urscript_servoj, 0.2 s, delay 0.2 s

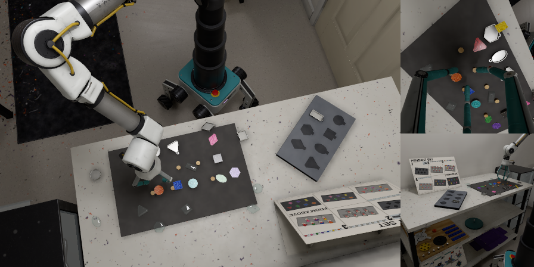R joints 10 103 -61 114 81 -39 -60, 270 -609 59, 1 0 -100, 17 99 0, 53, tips 0 -33 199, 29 16 199, -29 17 200. Torso joints 480. Base. Camera 544 -661 1242, -21 22 -95, 74 67 -1
servoj([0.1782, 1.8032, -1.0579, 1.9853, 1.4063, -0.6722, -1.0531])
rq_move(177)
set_thumb([0.000, -0.033, 0.199])
set_index([0.029, 0.016, 0.199])
set_middle([-0.029, 0.017, 0.200])
set_torso([0.480])
set_base([0.000, 0.000, 0.0000])

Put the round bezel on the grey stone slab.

servoj([0.2136, 1.9047, -1.3188, 1.8216, 1.7816, -0.4554, -1.3718])
set_middle([-0.029, 0.016, 0.199])
set_base([0.000, 0.000, 0.0002])
